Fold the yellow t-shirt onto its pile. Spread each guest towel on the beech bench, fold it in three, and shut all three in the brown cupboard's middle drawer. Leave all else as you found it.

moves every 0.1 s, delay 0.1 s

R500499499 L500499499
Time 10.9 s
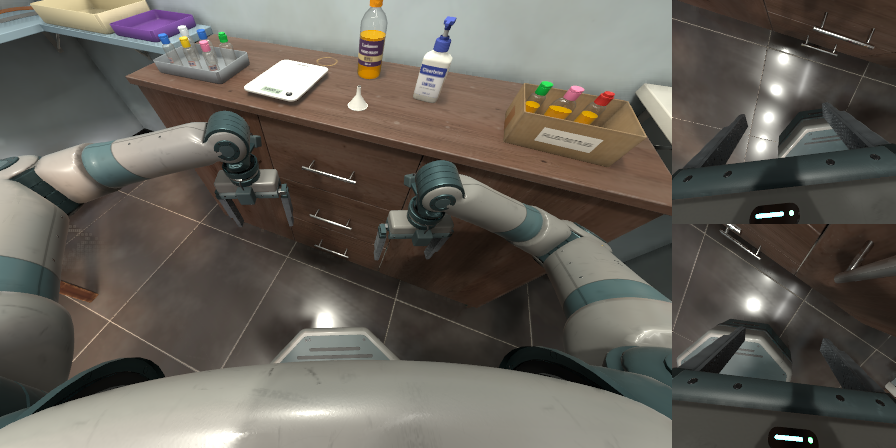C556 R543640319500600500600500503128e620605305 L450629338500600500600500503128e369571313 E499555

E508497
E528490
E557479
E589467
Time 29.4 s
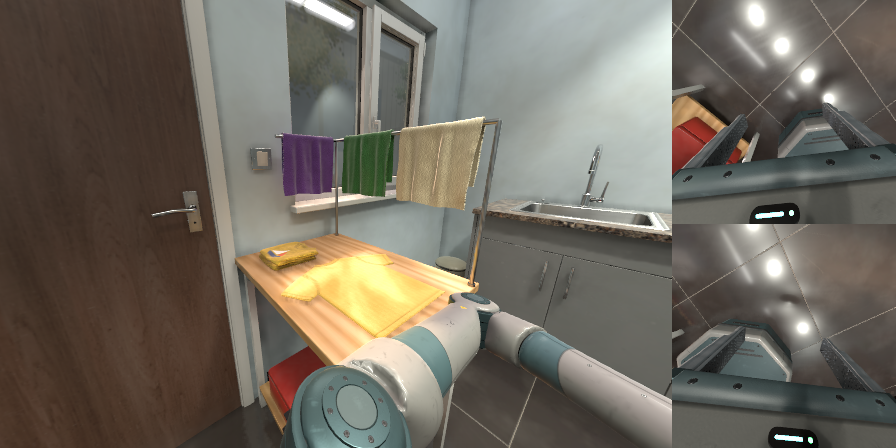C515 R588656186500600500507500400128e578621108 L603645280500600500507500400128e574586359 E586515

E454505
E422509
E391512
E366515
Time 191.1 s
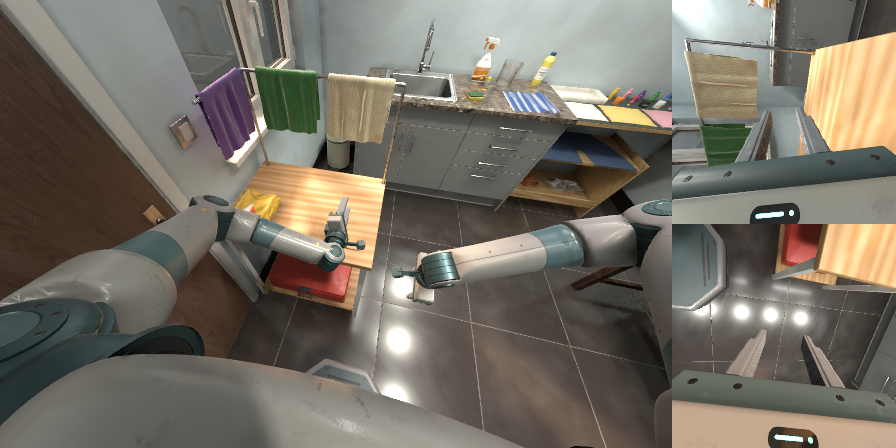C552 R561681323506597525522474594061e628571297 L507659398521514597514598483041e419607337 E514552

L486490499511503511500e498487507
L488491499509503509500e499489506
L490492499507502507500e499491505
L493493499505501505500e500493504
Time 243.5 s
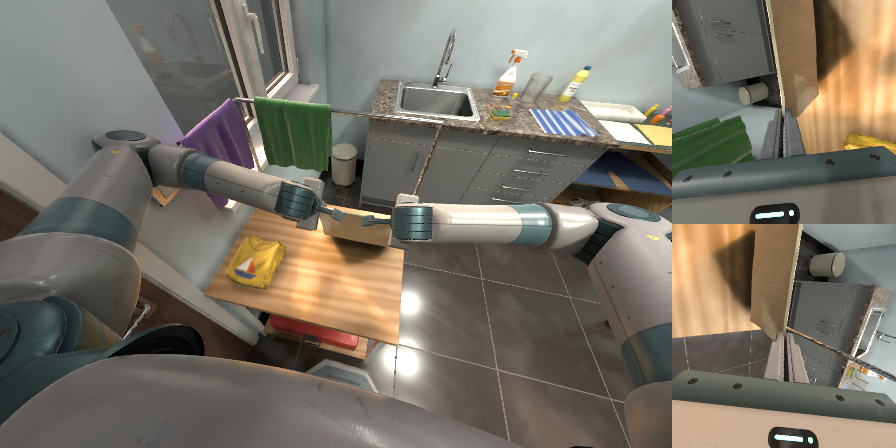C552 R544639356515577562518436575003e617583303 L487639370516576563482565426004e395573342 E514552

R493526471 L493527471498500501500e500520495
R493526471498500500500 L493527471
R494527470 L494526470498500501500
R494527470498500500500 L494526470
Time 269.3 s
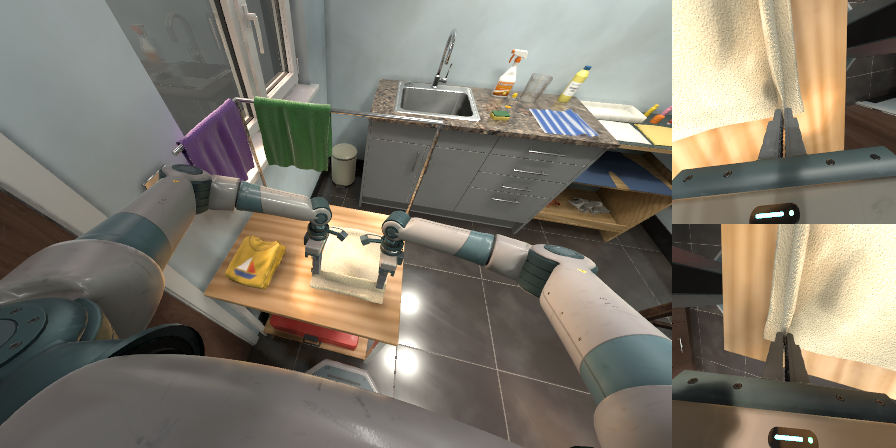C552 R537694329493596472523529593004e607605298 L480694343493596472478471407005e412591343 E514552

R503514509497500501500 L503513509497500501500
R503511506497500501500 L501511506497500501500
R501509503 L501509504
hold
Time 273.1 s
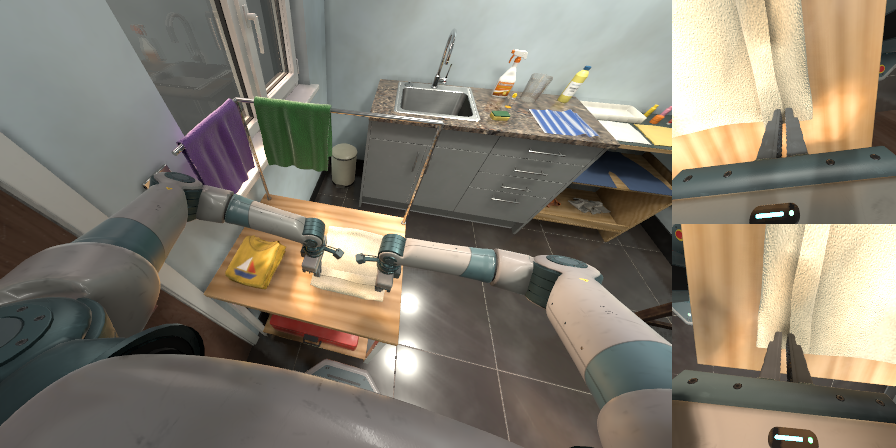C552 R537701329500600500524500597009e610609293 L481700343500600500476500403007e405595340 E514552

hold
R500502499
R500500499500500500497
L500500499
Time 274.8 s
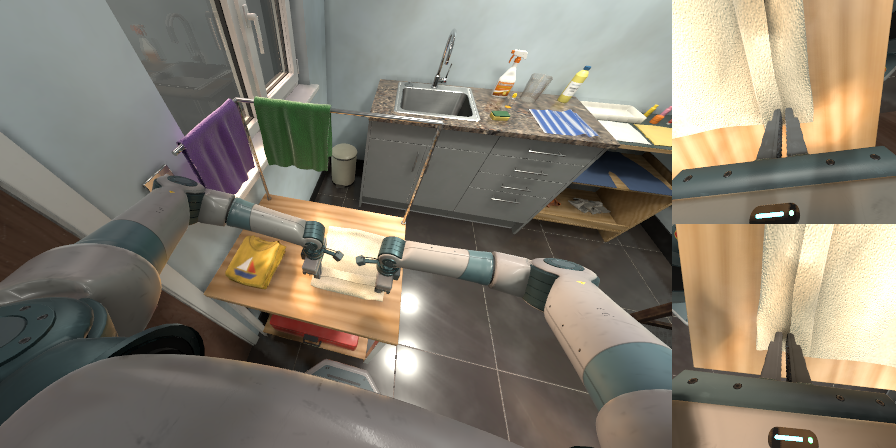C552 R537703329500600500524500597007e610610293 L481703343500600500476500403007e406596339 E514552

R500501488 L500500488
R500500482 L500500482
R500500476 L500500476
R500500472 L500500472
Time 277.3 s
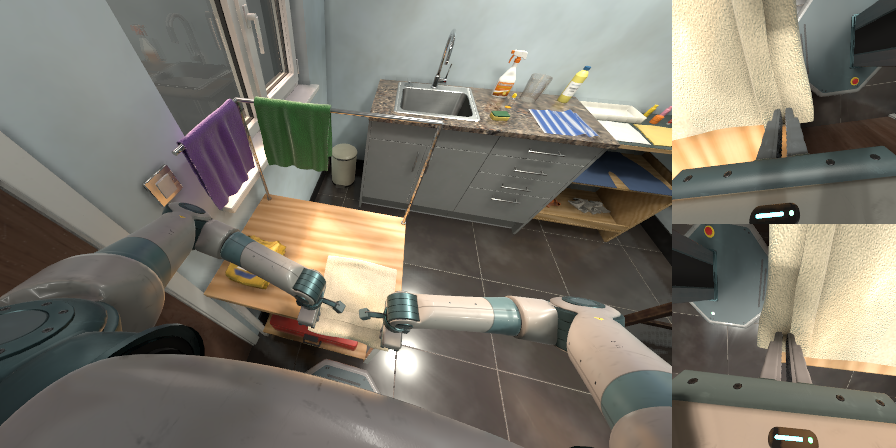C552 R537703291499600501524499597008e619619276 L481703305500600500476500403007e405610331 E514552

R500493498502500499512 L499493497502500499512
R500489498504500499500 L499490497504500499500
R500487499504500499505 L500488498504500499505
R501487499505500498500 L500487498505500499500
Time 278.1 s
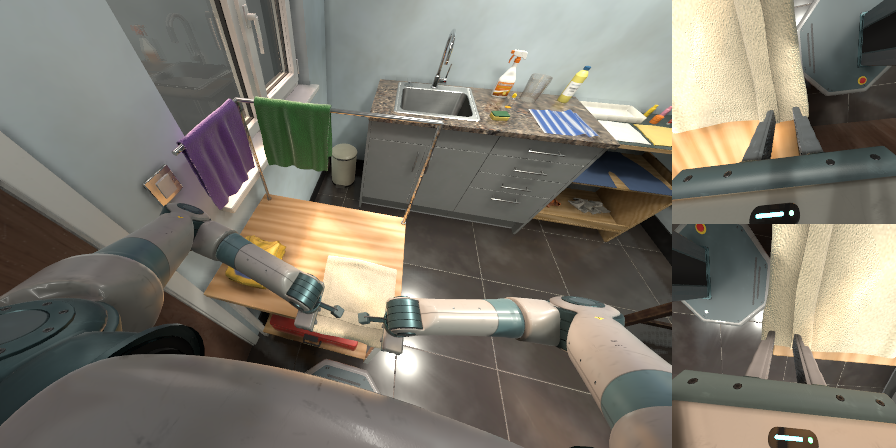C552 R537697290502600508524492597030e619619277 L481697304502600508476509403030e404610331 E514552

hold
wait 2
R500499499
hold
hold
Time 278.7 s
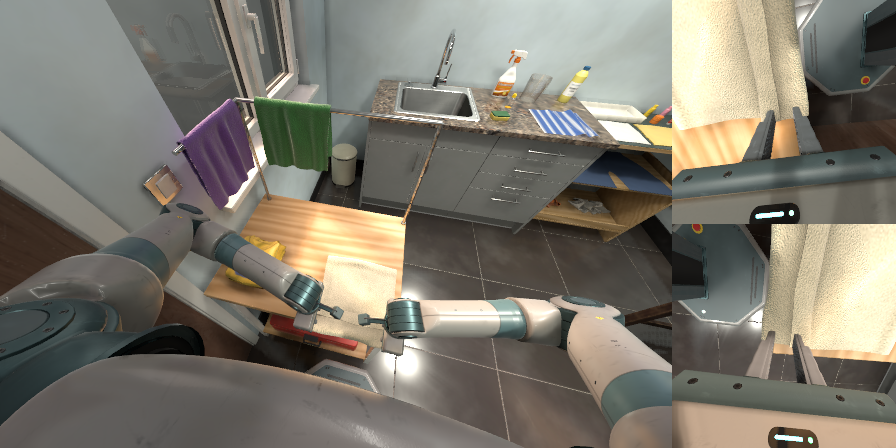C552 R537695290502600510524490597030e619618277 L481696304503599510477510403030e404610331 E514552

hold
B496499500
B484497500
B469494500
B458492501
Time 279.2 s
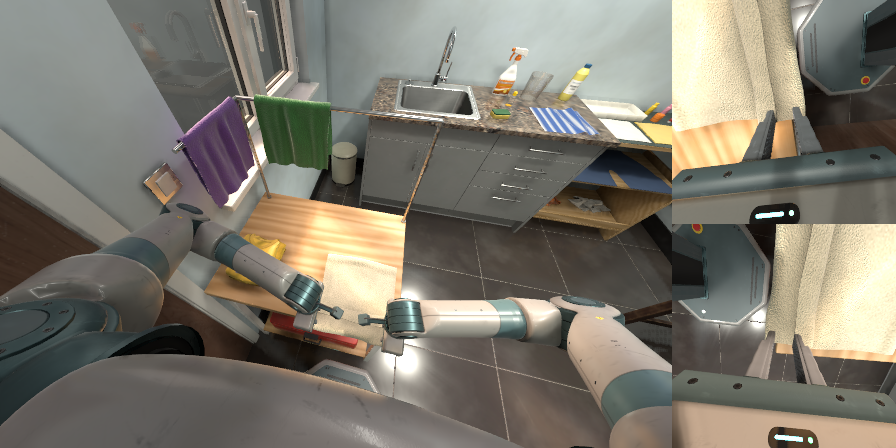C553 R537696288502600509524491597030e619618275 L481696302503600509477509403030e404609330 E514552

L500497493 B456491501
B464493501
B480496500
hold
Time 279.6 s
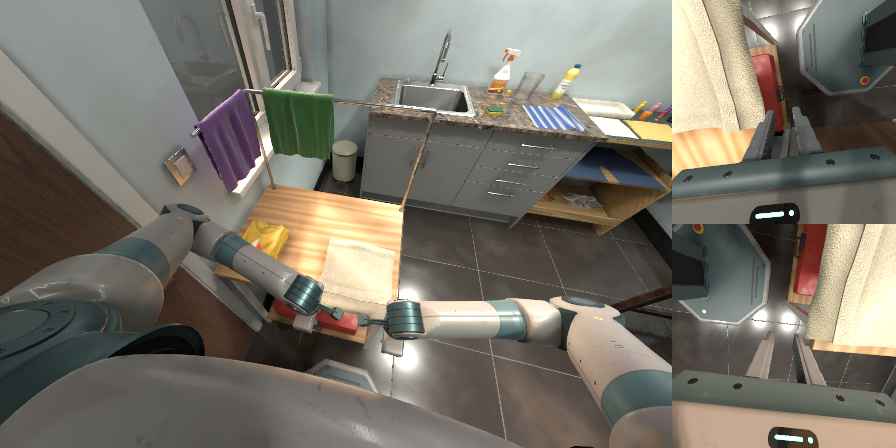C552 R537695292502599510524489597030e619619281 L481695306503599511476511403030e404610335 E514552

hold
hold
hold
hold
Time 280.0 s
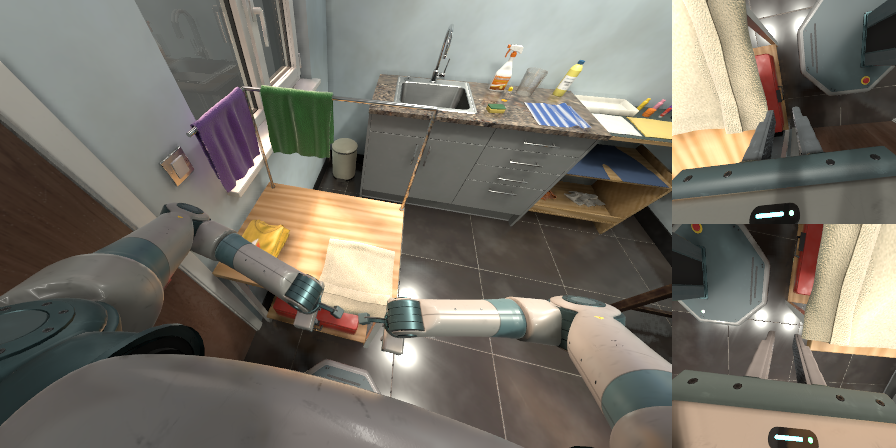C553 R537696290502600509524491597030e619618275 L481696303503600509477510403030e404609329 E514552

hold
hold
hold
hold
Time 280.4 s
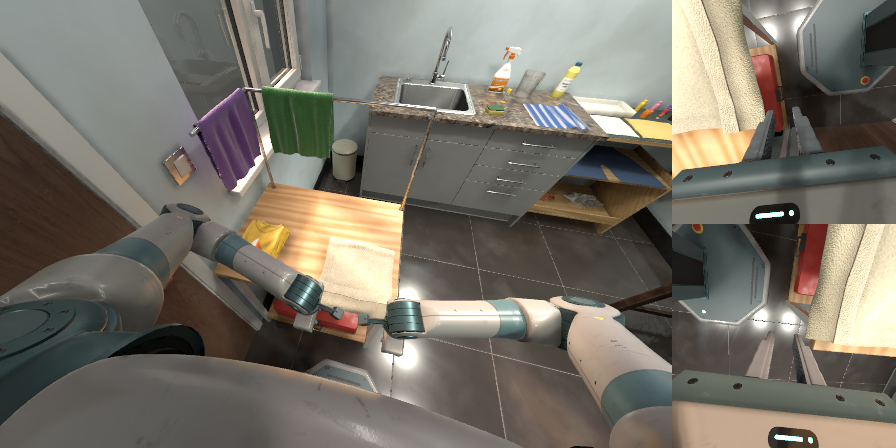C552 R537695290502600510524490597030e619618277 L481695304503599510477510403030e404610331 E514552

hold
hold
L500499498501500500503
R499499500503500499500 L499499500503500499500
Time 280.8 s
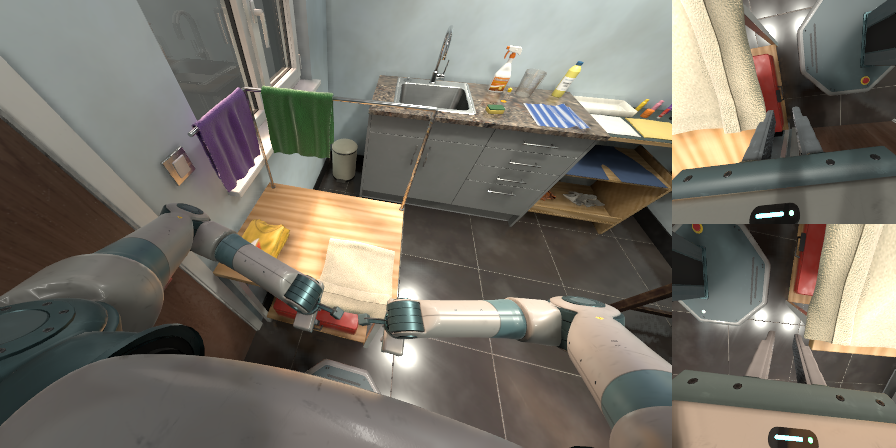C552 R537695290502600509524490597030e619618277 L481695304503599510477510403030e404610331 E514552

R498499501505500499505 L498499501505500499500
R497499502509500498500 L497499502509500498500
R495499503513500497506 L496499503512500497507
R495499503516500496500 L496499504516500496500
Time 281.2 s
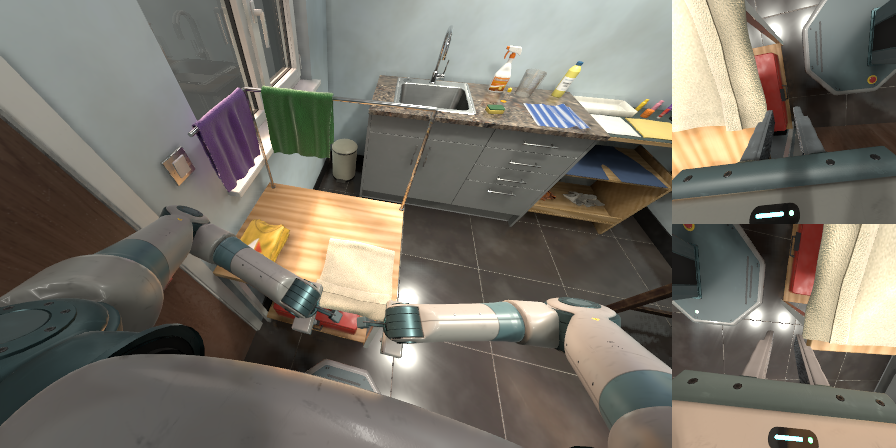C552 R537695291504598517523482596041e618621276 L480695304505598518477518404040e403611329 E514552

R495499504518500495505 L495499505518500496505
R495499505520500495500 L496499505520500495500
R496499505520500495505 L496499505520500495505
R496498506520500495500 L497498505520500495500
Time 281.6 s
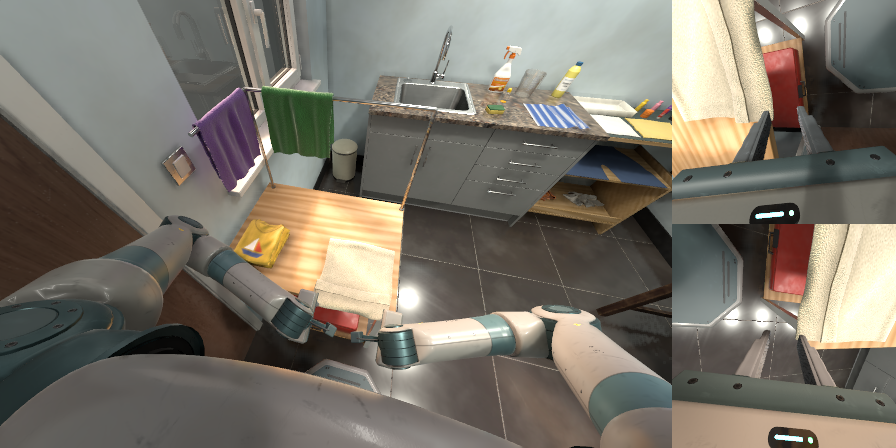C552 R535696293509593537522462590051e613626274 L479695307509593537478538410050e402617324 E514552

R497498505520500495504 L498498505520500495505e502517485
R498498505520500495500 L499498505520500495500e503518484
R499499504521500495500 L500499505521500495500e500521479
R500501506521500495500e487517486 L500502505520500495500e495524472
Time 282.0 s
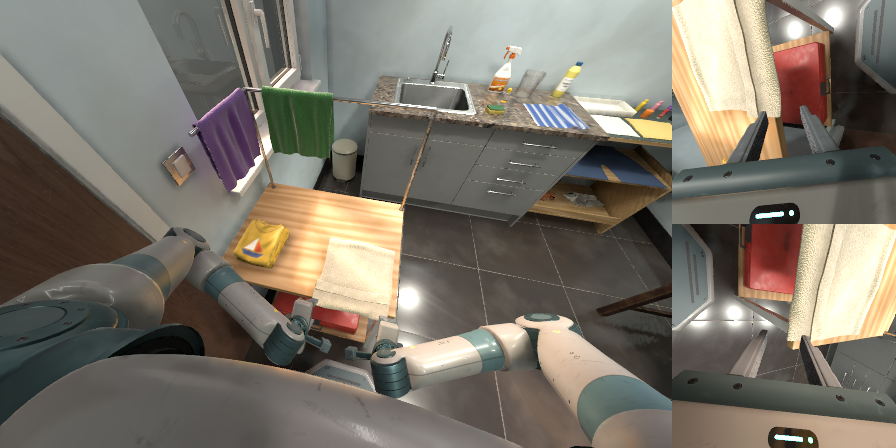C552 R534695295514582556519443580055e608631271 L479695309514582556481557420055e402623319 E514552

R501504507520500496504e490519478 L502504507520500495504e491525467
R502507509518500496500e494519473 L502507508519501496500e490523466
R502510510516500496500e496518471 L502509509517501496500e490520468
R503510509513500497500e497514474 L502509508513501497500e493514476
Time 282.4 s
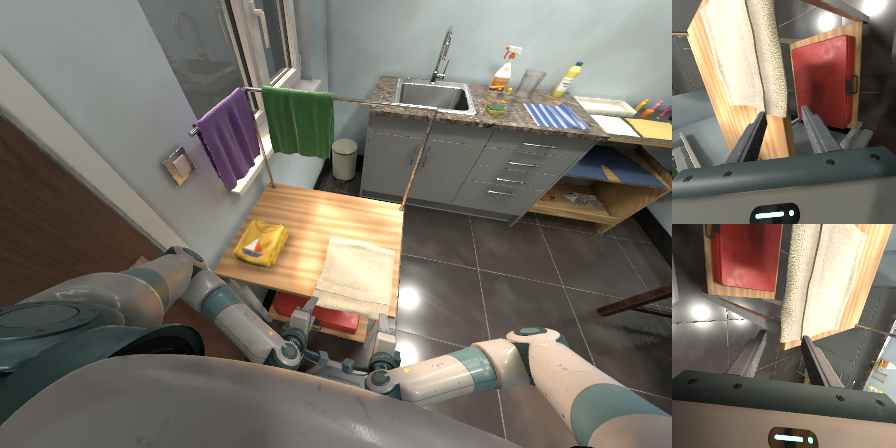C552 R535697297517570569517429568059e605636266 L479697311517570569483572432059e400629311 E514552

R502508507510500498500e498511479 L502508507509500497500
Re500506487 L501504504506500498500
L501502502503500499500
R501500500
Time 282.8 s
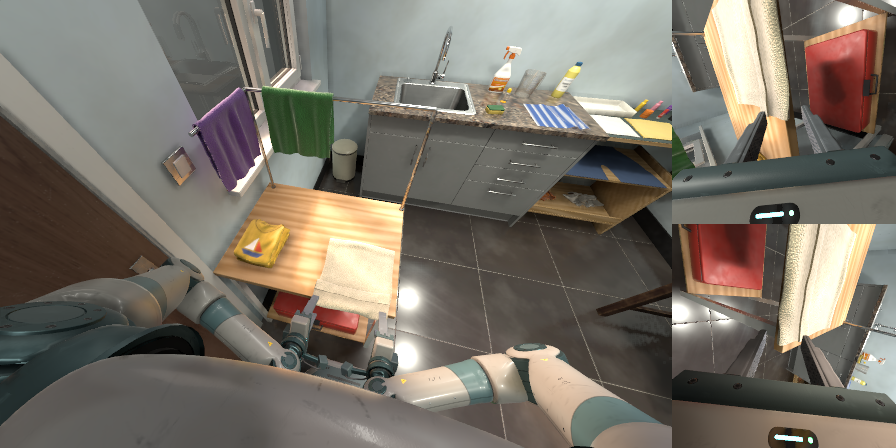C552 R535699300519562576515421560059e604640259 L480699313519562576485579440059e398633305 E514552

hold
hold
hold
R500501501 L501500501
R501502503 L501502503
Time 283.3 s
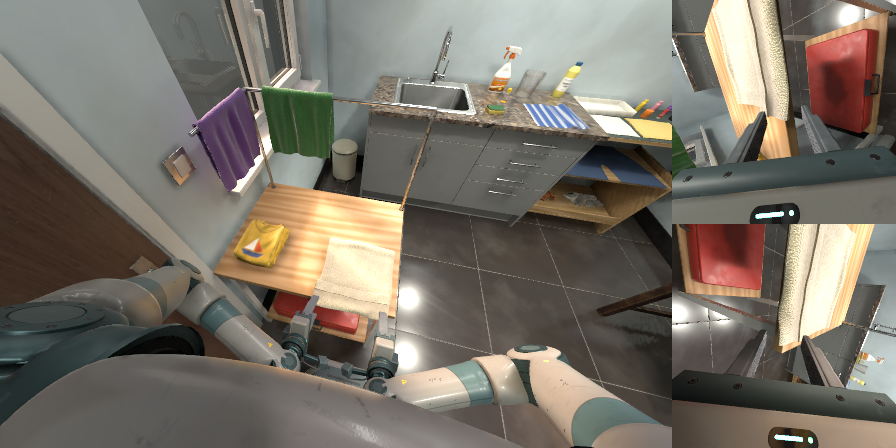C552 R535700300519562576515421560059e605640258 L480700314519562576485579440059e398633305 E514552

R502504506 L502504506
R502506507500500499497 L502506507500500500497
R503508509 L502508509500500500497
R503509511 L502509511
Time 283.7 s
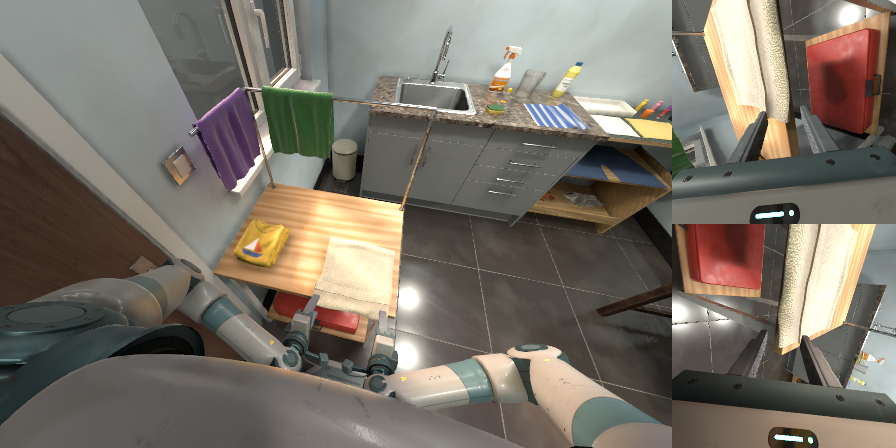C552 R536701302519562576515421560056e605640259 L480701316519561577485579440056e399632305 E514552

R503508511 L503508511
R502508510 L503507510
R502506507 L502506507
R502504505 L502504505
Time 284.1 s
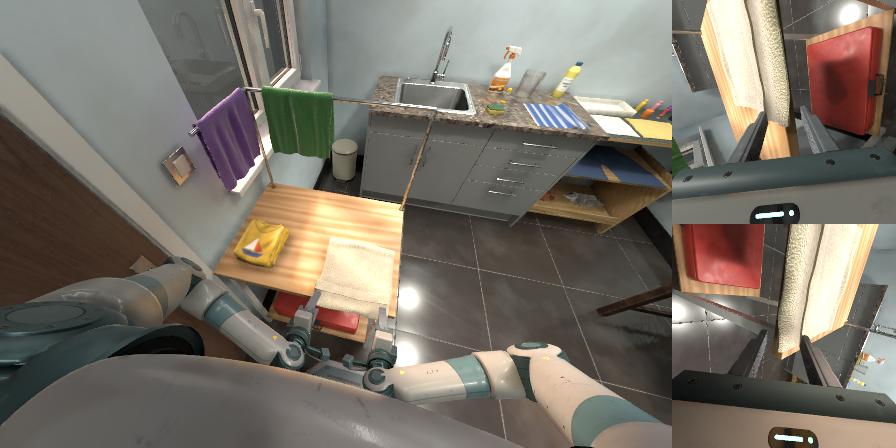C552 R537704305520562576514421560056e605639260 L481704319519561577485579440056e399632306 E514552

hold
R501501501
hold
R500500500500500500488 L500499500500500500488
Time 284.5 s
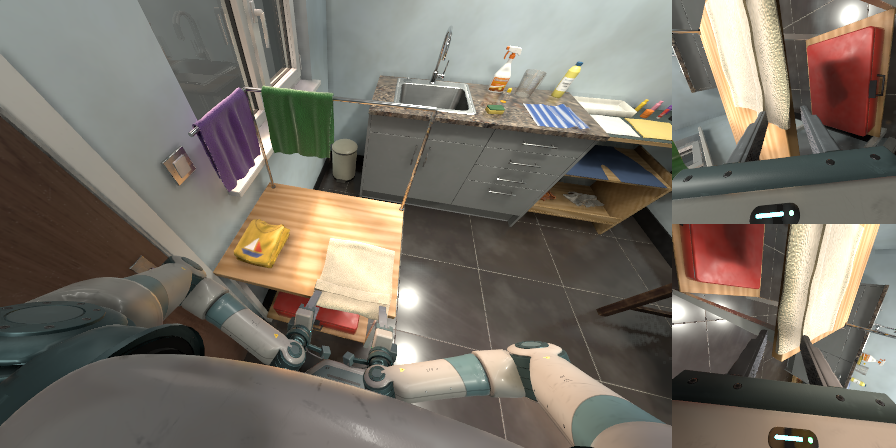C552 R537705306519562576514421560056e605639260 L481705320519562576485579440056e400632306 E514552

hold
R500499500
hold
R500499500501500500488 L500500500500500500488
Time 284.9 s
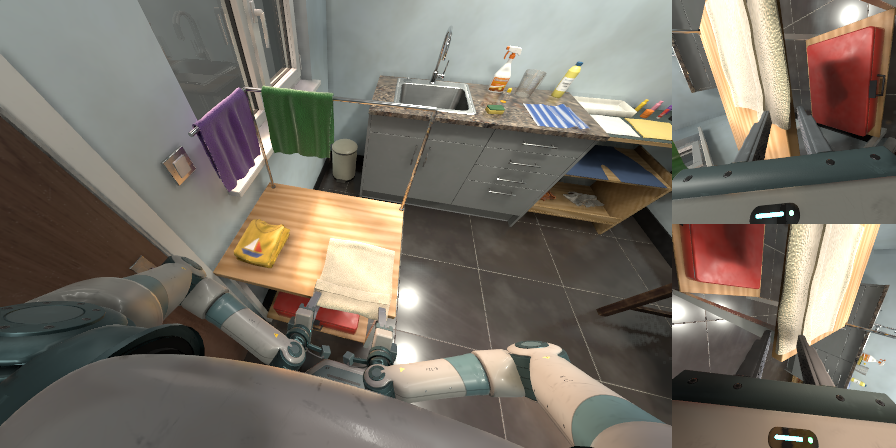C552 R537705306519562576514421560044e605639260 L481705320519562576485579440044e399632306 E514552

hold
R500499499500500500488 L500499500500500500488
R500498499 L500498499
hold
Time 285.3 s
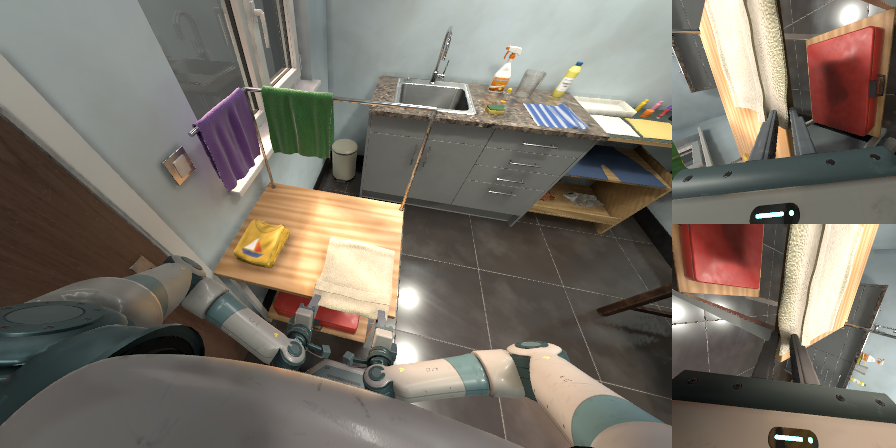C552 R537705307519562576514421560020e605639260 L481705320519562576485579440020e399632307 E514552

hold
hold
hold
hold
hold
hold
hold
hold
hold
hold
hold
R500499499
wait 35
R500499499501500500490 L500499499500500500490
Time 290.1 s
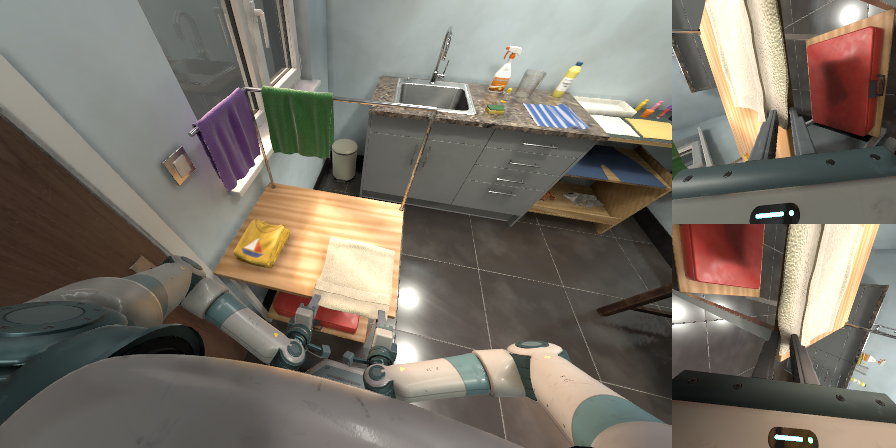C552 R537705307519562576514421560020e605639260 L481705320519562576485579440020e399632307 E514552

hold
R500499499500500500497 L500498499500500500497
hold
hold
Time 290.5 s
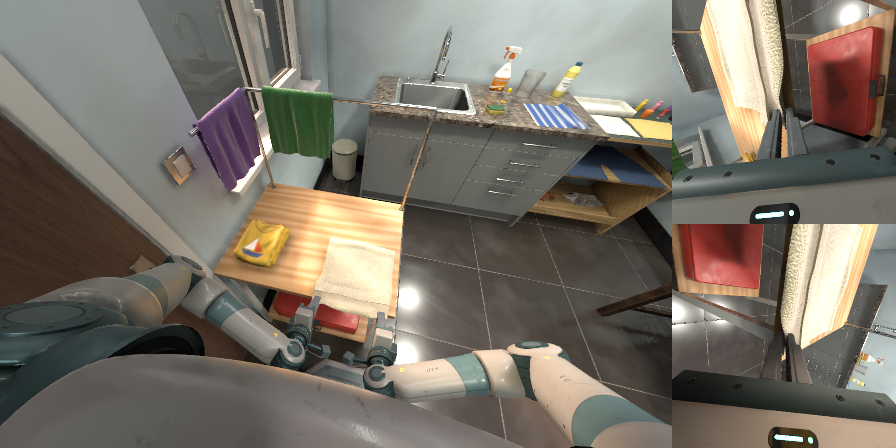C552 R537704307519561577514421560007e605639260 L481704320519562576485579440008e399632307 E514552

hold
hold
hold
R500499499
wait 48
R500499499 L500499499
hold
R500498499
hold
hold
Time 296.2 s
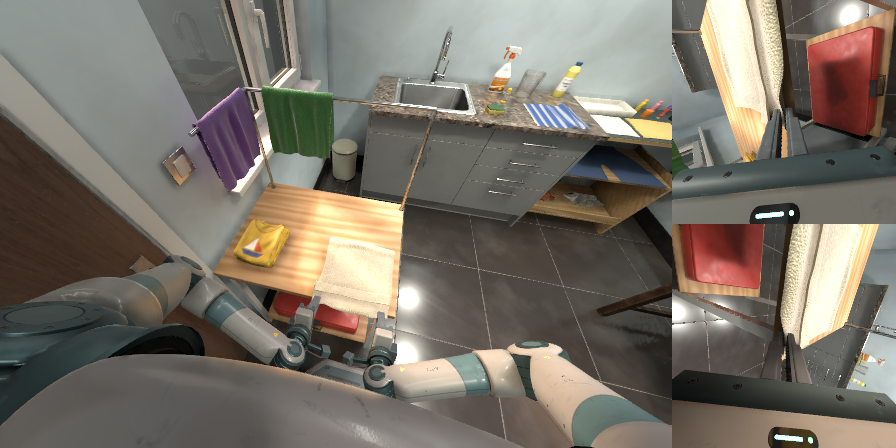C552 R537704306519562576514421560007e605639260 L481704320519562576485579440008e399632307 E514552

hold
R501495500499500501500 L500495500499500501500e502497506
R501490500497499502500 L501490500497500502500e501494509
R501483501494499502500 L501482501494500502500e499489513
R501477502492500502500 L501477502492500502500
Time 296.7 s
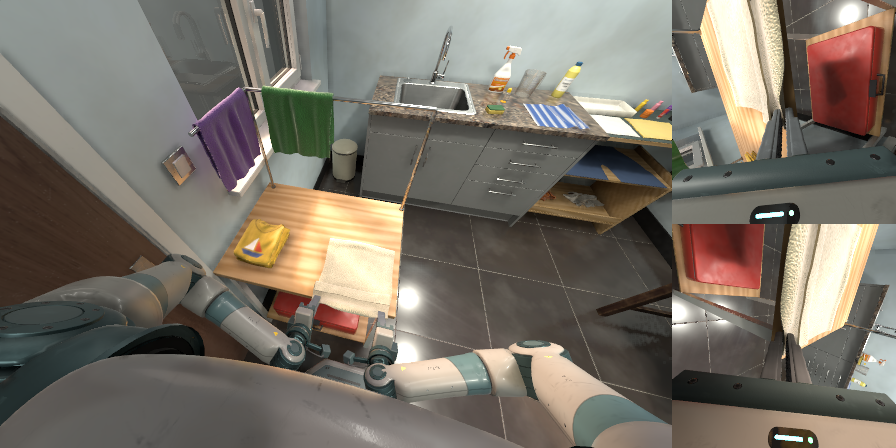C552 R537702307518563575515422561007e607638261 L481702321519563575484578439007e399630309 E514552

R501473504491500502500e510485516 L501473504490499502500
R501472506490500503500e511483518 L502472506490499503500
R502472508490500503500 L503472508490500503500
R503473509490500503500 L503473510490500503500
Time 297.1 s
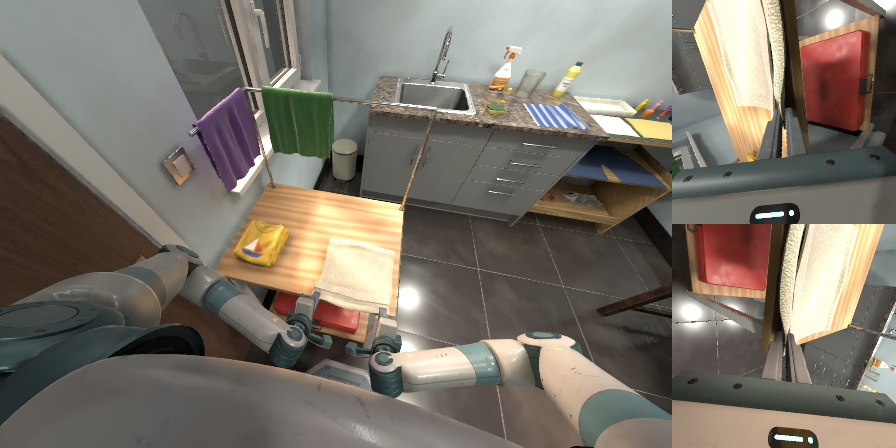C552 R537696308517570570517428568007e609634265 L482696322517570569483571432007e398626313 E514552

R503473511490500502500 L503473512490500503500
R503474513490500502500 L504474513490500503500
R503475514489500502500 L504475514490500502500
R504477516489500503500 L505476516489500502500
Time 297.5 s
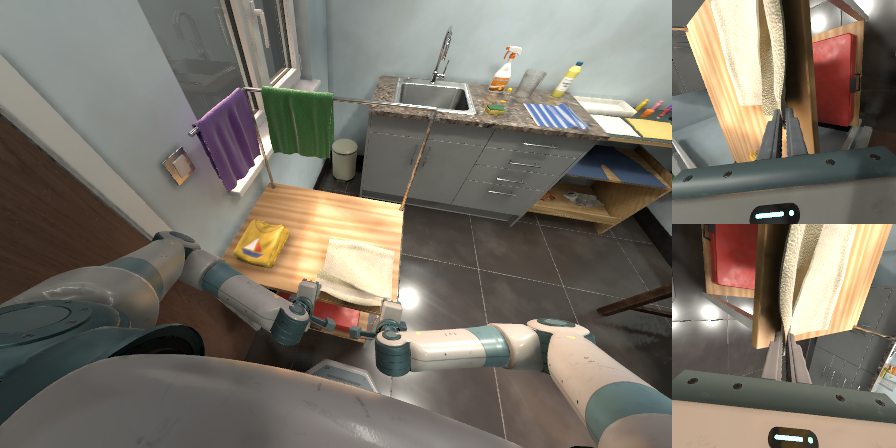C552 R539686312515579560518438576007e613628271 L483686326514579560481562424007e397618320 E514552

R505478517489500503500 L505478517489500502500
R505480518490500503500 L505479518489500503500e503472524
R505481520490500503500 L505481519490500503500e504472524
R506482521490500502500 L506482521490500503500
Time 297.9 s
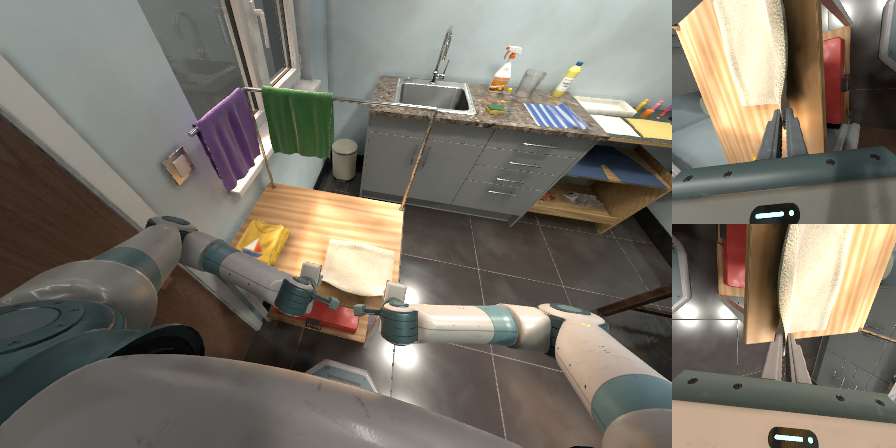C552 R540680317512585550520448583007e616621276 L484680331512586550479552417007e397610327 E514552

R506484522489500502500 L506484522490500503500
R506486523489500503500e507476519 L506486523489500502500
R506488524489500503500e506476518 L506488524489499502500
R506490524490500503500e506477517 L507490525489499502500
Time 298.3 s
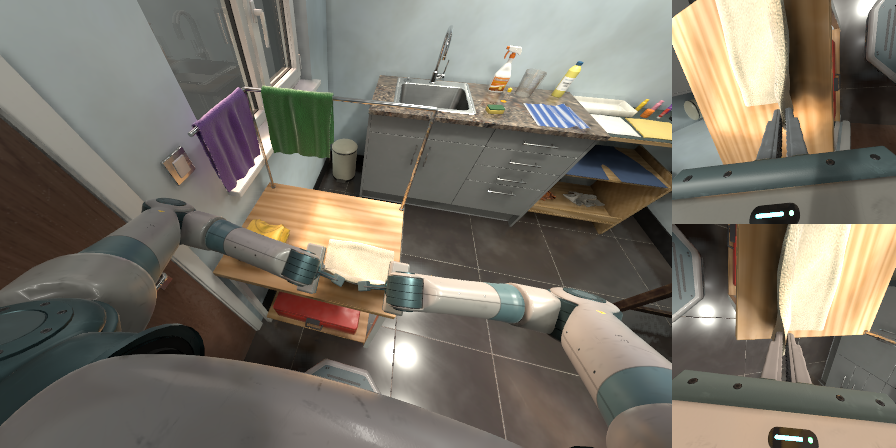C552 R542675325510591540521459589007e618614282 L486675339509591540478541412007e398602333 E514552

R506491525490500503500e504480515 L507491525489500503500
R506493525490500503500e502482514 L507493525490500503500
R507495526490500503500 L507495525490500503500
R506497525490500503500 L507497525490500502500
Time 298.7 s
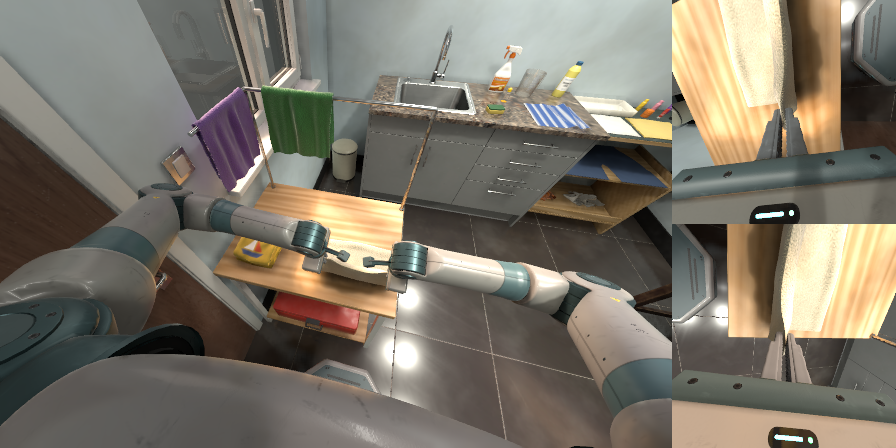C552 R544673333507595529522470593007e619608287 L488673347506595529477530407007e401596337 E514552

R504498517 L505499518
R502498510
hold
hold
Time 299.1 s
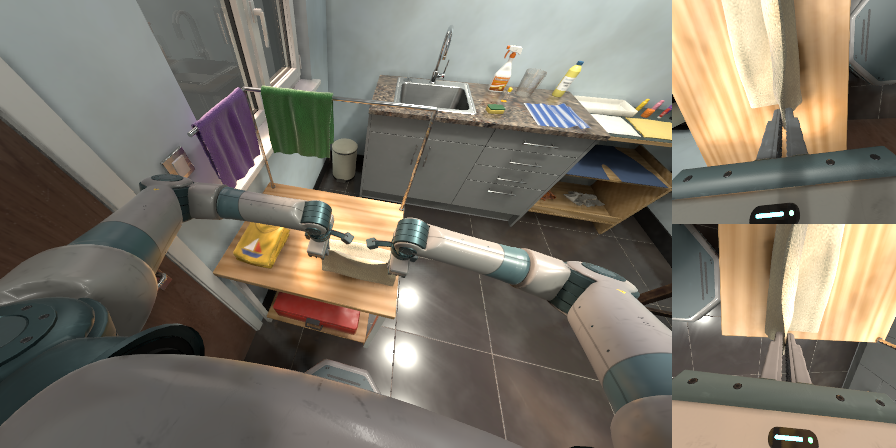C552 R545673338505597522523477595007e619606288 L489673352505597522477522405007e402594339 E514552

hold
hold
R501500499
L500499499
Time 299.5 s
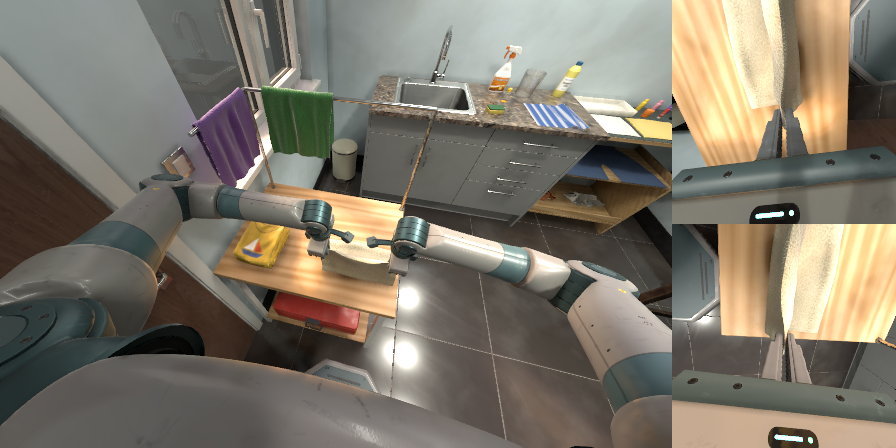C552 R545672339505597522523477595007e619606289 L489673352505597522477523405007e402594339 E514552

hold
hold
hold
hold
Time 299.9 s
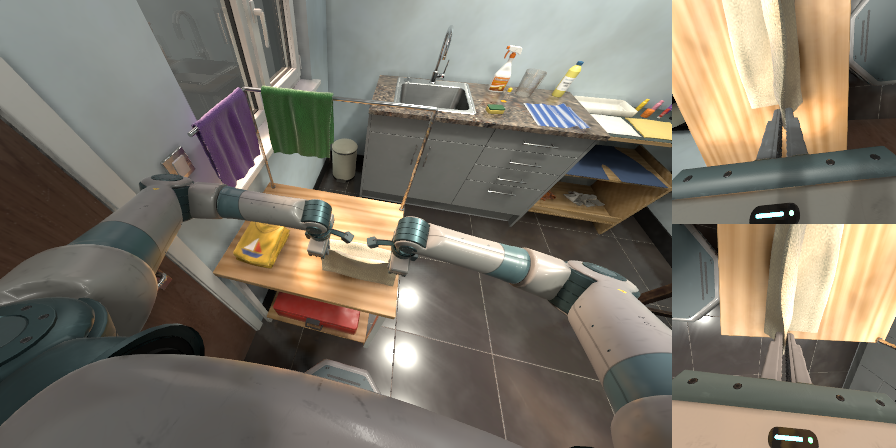C552 R545673339505597522523477595007e619606289 L489673352505597522477523405007e402594339 E514552

hold
hold
hold
hold
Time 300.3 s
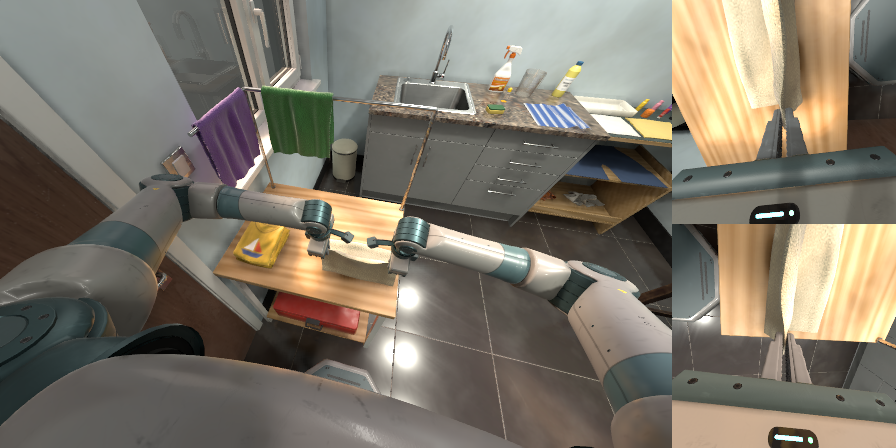C552 R545673339505597522523477595007e619606289 L489673352505597522477523405007e402594339 E514552

hold
hold
R500502499498500500500 L500502499499500500500
R500506500 L500505500498500501500
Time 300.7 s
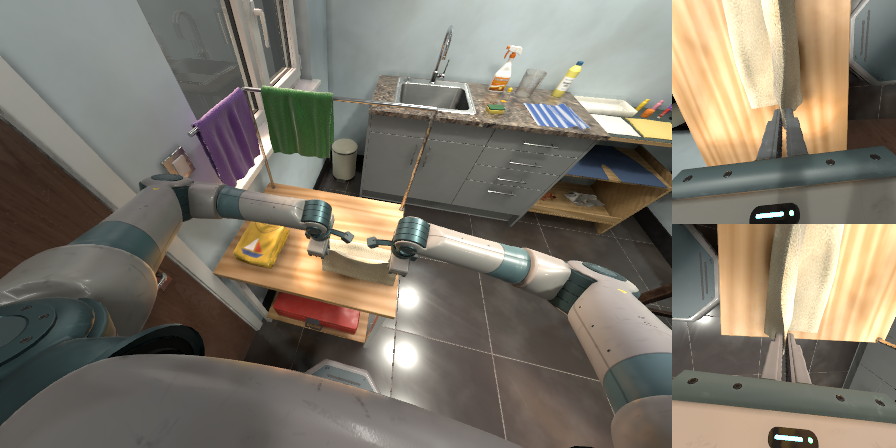C552 R545673339505597522523477595007e619606289 L489673352505597522477523405007e402594339 E514552

R501510501496500501500 L500510501496500501500
R502514502495501501500 L501513503495500501500
R502516504494501502500 L501515504493500501500
R502517505493501502500 L502515505493500501500
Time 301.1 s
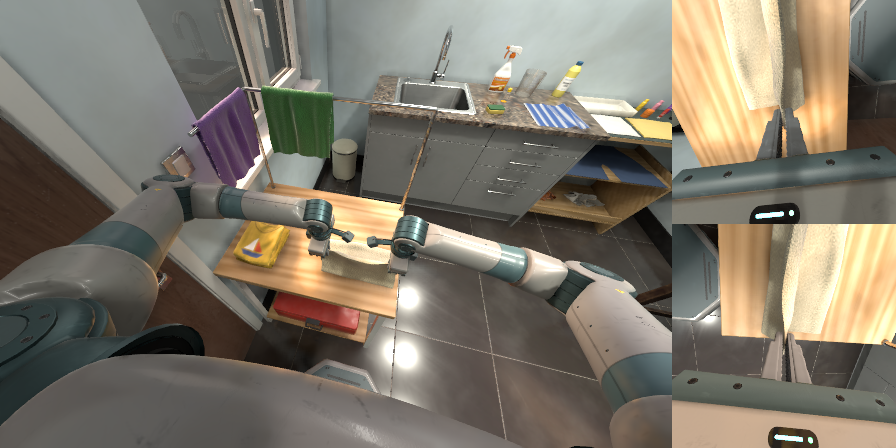C552 R545676339505598518524481595007e618607289 L489676353504598518476518405007e403595339 E514552

R502515507492500502500 L502515507492500502500
R503513510492500502500 L502514509492500502500
R503511513492500502500 L503512512492500502500
R504511515491500502500 L504510515491500502500
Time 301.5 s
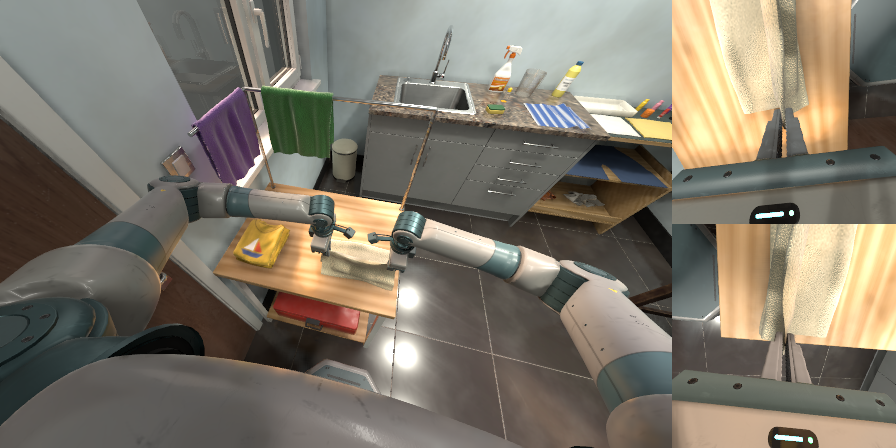C552 R546681342503600509524490597007e615607290 L490681356502600509476510403007e407595340 E514552

R504510516491500503500 L504509516491500502500
R504510516491500503500 L504509517491500502500
R505509517492500503500 L505509517492500502500
R505509516492500502500 L505509517492500502500
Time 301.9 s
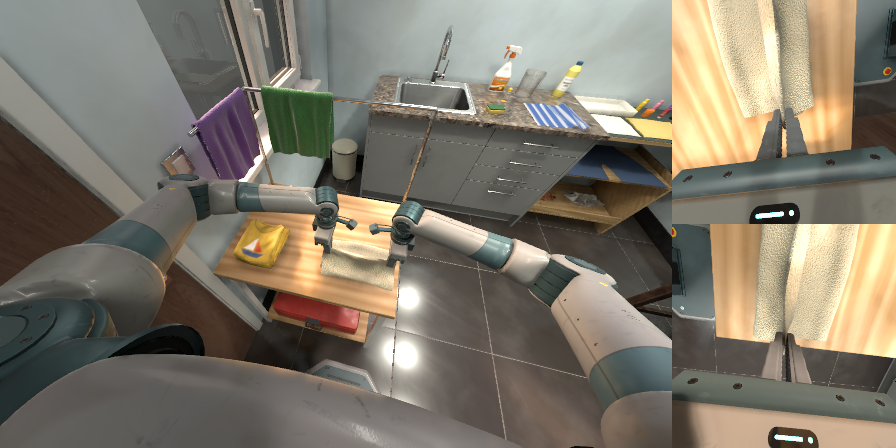C552 R547685346500600500524500597007e613607293 L491684360500600500476500403007e411595341 E514552

R504509516492500502500 L505510516492500502500
R504510515492500502500 L504510515492500502500
R504511515492500502500 L504511515492500502500
R505511515493500502500 L503511515493500502500
